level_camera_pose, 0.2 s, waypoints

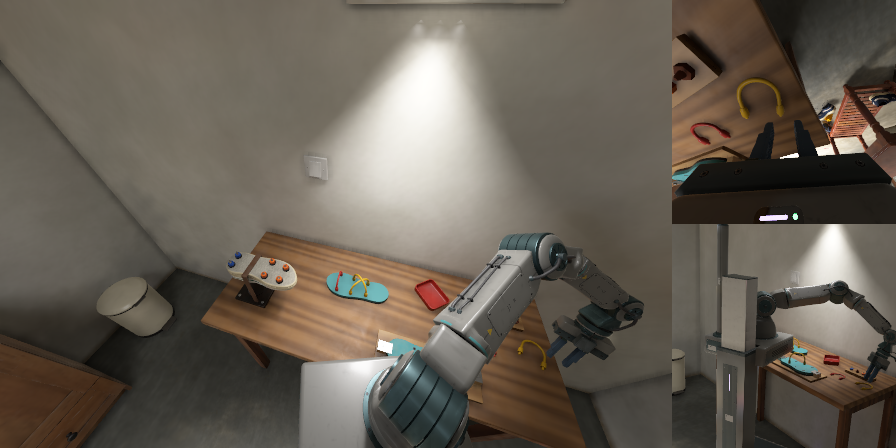R 673 761 205, -28 90 -33, 75 0 -66, 28. Base. Camera 826, 0 70 72, 100 0 0
R668690301472590467575500434028 B500500500

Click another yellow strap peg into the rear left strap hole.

R668691302469588465575500433028
